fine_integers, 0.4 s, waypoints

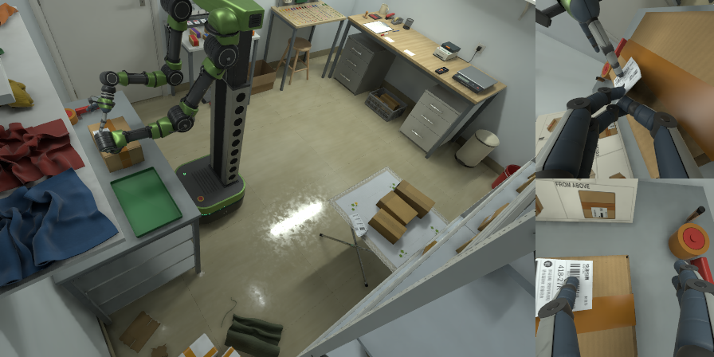R 606 -158 159, 57 -14 -81, 1 -98 18, 126, tips 0 -75 146, 12 75 147, -12 74 147. L 608 11 165, 7 -90 -42, -48 34 -81, 0, tips 0 -2 142, 12 -7 145, -12 4 142. Base. Camera 716 1268 1333, -46 -43 -77, -80 57 16
60575,-15829,15943,28391,979,8915,12610,0,-7497,14558,1152,7455,14693,-1151,7414,14653,60833,1099,16511,6708,-23887,15521,0,0,-186,14171,1151,-712,14492,-1151,406,14240,0,0,0

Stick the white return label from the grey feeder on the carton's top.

60522,-15825,14277,28408,988,8950,12610,0,-7521,14495,1152,7446,14700,-1151,7362,14623,61173,1013,16929,6709,-23891,15501,53,0,27,14179,1152,-851,14506,-1152,114,14232,12,19,3
